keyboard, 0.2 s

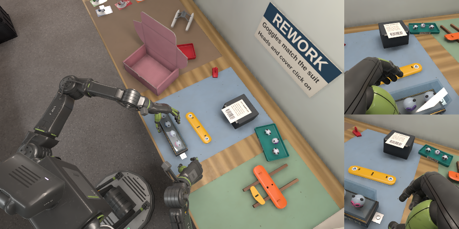R 51 906 157, -19 89 41, 88 -3 47, 24, tips 15 19 124, 15 74 125, 6 43 74, -10 40 66, -22 39 60. L -28 897 326, 26 81 -52, -89 -1 -46, 81, tips 15 1 125, 21 -95 125, 4 -94 125, -12 -96 122, -27 -96 107. Base. Camera 1044, -1 92 39, 100 1 0

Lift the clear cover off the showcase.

R> x1 L> d2 f6 s1 e1
